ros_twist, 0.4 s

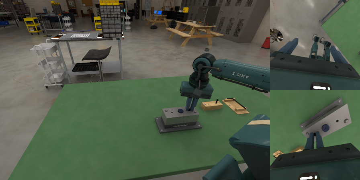R 339 -471 975, 0 1 -100, 67 74 0, 9. L 385 285 1198, -1 0 -100, 20 -98 0, 110. Base. Head -31 34. Camera 105 -45 1356, 71 -43 -56, -52 -86 0

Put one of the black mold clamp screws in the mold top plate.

right_twist: {linear: {x: -0.001, y: -0.001, z: 0.000}, angular: {x: 0.01, y: 0.00, z: -1.94}}
right_gripper: {position: 0.000}
left_twist: {linear: {x: 0.000, y: 0.000, z: 0.000}, angular: {x: 0.00, y: 0.00, z: 0.00}}
left_gripper: {position: 0.110}
cmd_vel: {linear: {x: 0.000, y: 0.000}, angular: {z: 0.000}}
head: {pan: 0.00, tilt: 0.00}
